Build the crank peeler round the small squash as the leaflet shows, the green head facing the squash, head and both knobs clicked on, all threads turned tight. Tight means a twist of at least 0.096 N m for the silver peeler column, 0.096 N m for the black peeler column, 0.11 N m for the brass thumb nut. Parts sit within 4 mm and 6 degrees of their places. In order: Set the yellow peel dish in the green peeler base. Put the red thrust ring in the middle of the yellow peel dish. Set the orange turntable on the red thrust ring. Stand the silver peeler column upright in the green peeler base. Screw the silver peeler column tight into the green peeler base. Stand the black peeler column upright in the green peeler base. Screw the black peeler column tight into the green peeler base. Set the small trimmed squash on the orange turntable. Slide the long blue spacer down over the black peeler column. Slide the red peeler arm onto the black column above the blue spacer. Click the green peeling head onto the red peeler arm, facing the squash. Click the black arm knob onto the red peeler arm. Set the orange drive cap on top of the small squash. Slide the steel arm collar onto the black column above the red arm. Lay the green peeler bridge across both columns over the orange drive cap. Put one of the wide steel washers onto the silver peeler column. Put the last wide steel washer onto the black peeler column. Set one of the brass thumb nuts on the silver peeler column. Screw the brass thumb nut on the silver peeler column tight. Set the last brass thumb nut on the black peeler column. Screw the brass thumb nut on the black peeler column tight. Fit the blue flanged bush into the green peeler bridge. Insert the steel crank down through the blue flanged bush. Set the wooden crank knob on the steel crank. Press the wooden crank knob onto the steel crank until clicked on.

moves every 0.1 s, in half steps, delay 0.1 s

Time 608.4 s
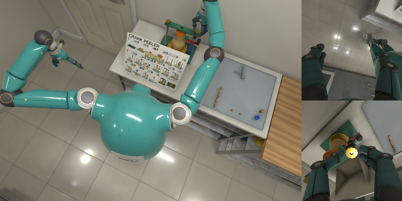C573 R571720435500600500561500421037t500472646i512526647m488527647e573677362 L377716368500600500599500485126t500575645i512426647m488426647e341678307

R500498500502390500500
R500500500500390500500
R500500500500388500500
R500500502500388500500
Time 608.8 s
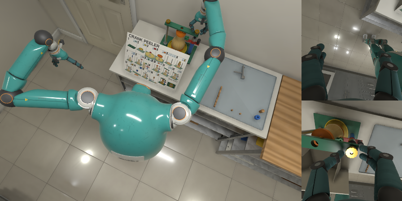C573 R571720435500600500600500491037t500472646i512526647m488527647e573677362 L377716368500600500599500485126t500575645i512426647m488426647e341679307

R500500500502390500500
R500502500502390500500
R502500500500388500500
R500500500500396500500
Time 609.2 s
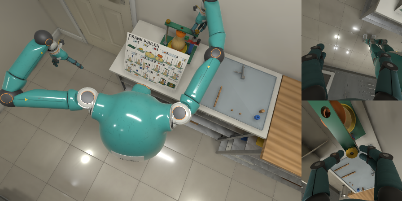C573 R571720435500600500573500568037t500472646i512526647m488527647e574678362 L377716368500600500599500485126t500575645i512426647m488426647e341679307

R498500500500436500500
hold
R500500500500496500500
hold
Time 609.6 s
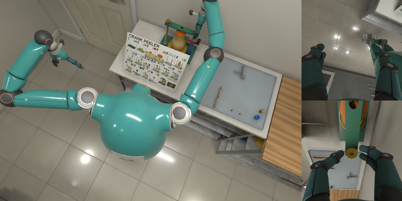C573 R571720435500600499532500595037t500472646i512526647m488527647e573678362 L377716368500600500599500485126t500575645i512426647m488426647e341679307

hold
Rt500504500i500496500m500495500
Rt500505500i500495500
Rt500505500m500494500
